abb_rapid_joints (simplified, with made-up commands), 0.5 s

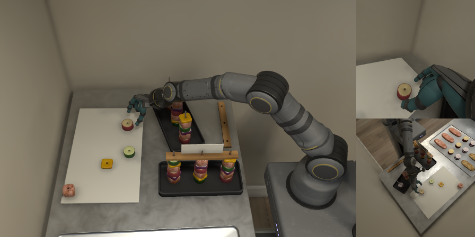R joints 20 41 -14 86 44 11 6, 605 -279 64, 44 23 -87, 46 -89 0, 35, tips 13 7 105, 13 72 106, 5 37 62. Torso joints 533. Base. Camera 492 614 1055, -3 -66 -75, -100 3 1
MoveAbsJ [19.7,40.6,-14.3,85.6,44.0,11.1,5.8], v10, fine, tool0;
g_MoveTo 34.7;
Set_thumb [12.8,6.9,104.7];
Set_index [13.1,71.8,105.9];
Set_middle [5.5,36.7,62.2];
Set_torso [532.6];
Set_base [0.0,0.0,0.0];

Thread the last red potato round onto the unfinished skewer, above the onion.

MoveAbsJ [18.8,45.7,-14.6,80.9,44.4,10.6,7.2], v50, fine, tool0;
g_MoveTo 31.8;
Set_thumb [12.8,10.9,104.7];
Set_index [13.1,69.8,105.9];
Set_middle [5.5,36.7,62.3];
Set_base [0.0,0.2,0.0];
